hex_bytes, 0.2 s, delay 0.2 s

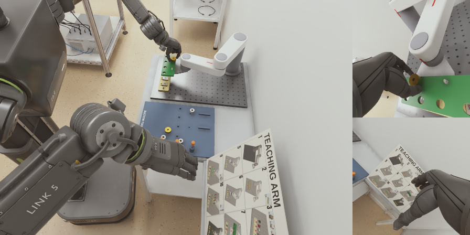R -6 451 188, 1 100 0, 100 -1 5, 81, tips 13 -10 103, 18 89 104, 3 90 105, -11 90 102, -24 88 86. L 3 690 815, -2 100 -1, -86 -2 -51, 15, tips 13 -21 105, 12 -60 105, 6 -36 55, -8 -34 50, -18 -33 45. Base. Camera 807, 2 82 57, 100 -2 0

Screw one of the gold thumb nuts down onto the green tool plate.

8008008008008008000008008008008008008008008008008008008008008008007FF7F681780C801318CE27FE81F8018008008008007FF8258008008197FE80080C800800800
